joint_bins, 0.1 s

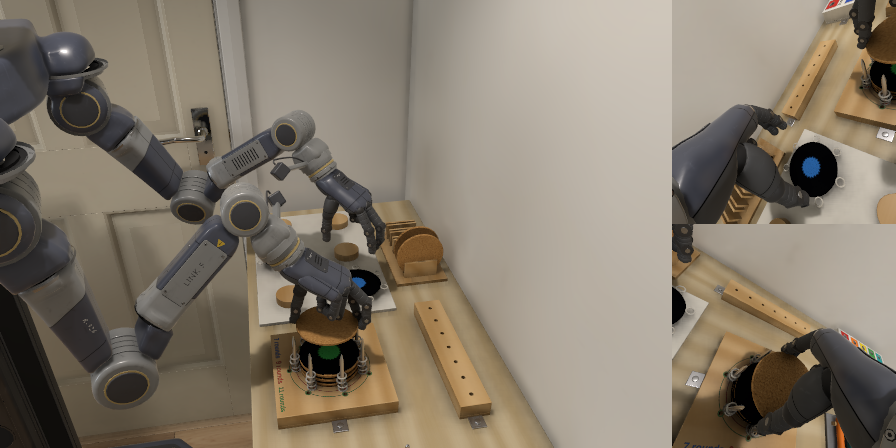R joints -16 21 1 111 -17 -99 21, 482 -137 122, 0 0 -100, 98 -22 -1, 93, tips 15 -8 124, 24 98 127, 6 101 126, -10 42 59, -21 41 53. L joints 16 39 -34 91 31 -84 -8, 554 71 132, 3 -3 -100, -81 58 -4, 86, tips 15 4 125, 24 -98 125, 6 -98 125, -10 -41 66, -21 -40 59. Torso joints 580. Base. Camera 402 -830 704, 12 86 -50, 99 -15 -3

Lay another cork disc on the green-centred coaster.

128 128 128 128 128 128 128 207 128 128 128 128 128 128 128 128 128 128 128 128 128 128 128 127 125 127 124 125 133 128 249 128 129 128 128 128 128 128 128 128 128 128 128 128 128 128 128 128 128 128
